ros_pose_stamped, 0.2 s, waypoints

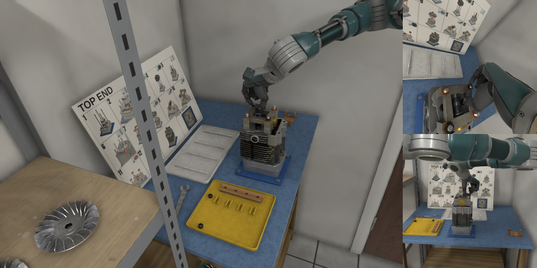R 535 -250 1000, 4 -4 -100, 81 -59 5, 6, tips 18 31 107, 18 61 108, 6 42 72, -10 40 65, -22 40 57. Base. Camera 307 493 1443, 41 -72 -57, -90 -43 -10
pose: {position: {x: 0.5345, y: -0.2497, z: 0.9998}, orientation: {x: 0.892, y: 0.452, z: 0.007, w: 0.025}}
gripper: {position: 0.0055}
thumb: {thumb_x: 0.0175, thumb_y: 0.0311, thumb_z: 0.1066}
index: {index_x: 0.0184, index_y: 0.0613, index_z: 0.1075}
middle: {middle_x: 0.0064, middle_y: 0.0421, middle_z: 0.0720}
ring: {ring_x: -0.0101, ring_y: 0.0402, ring_z: 0.0653}
little: {little_x: -0.0220, little_y: 0.0398, little_z: 0.0566}
base: {forward: 0.0000, left: 0.0000, turn_left: 0.000}

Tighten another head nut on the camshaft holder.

pose: {position: {x: 0.5348, y: -0.2531, z: 1.0013}, orientation: {x: 0.892, y: 0.451, z: 0.007, w: 0.025}}
gripper: {position: 0.0091}
thumb: {thumb_x: 0.0174, thumb_y: 0.0303, thumb_z: 0.1058}
index: {index_x: 0.0174, index_y: 0.0648, index_z: 0.1079}
middle: {middle_x: 0.0065, middle_y: 0.0424, middle_z: 0.0729}
ring: {ring_x: -0.0102, ring_y: 0.0404, ring_z: 0.0657}
little: {little_x: -0.0212, little_y: 0.0391, little_z: 0.0591}
base: {forward: -0.0001, left: -0.0005, turn_left: -0.001}
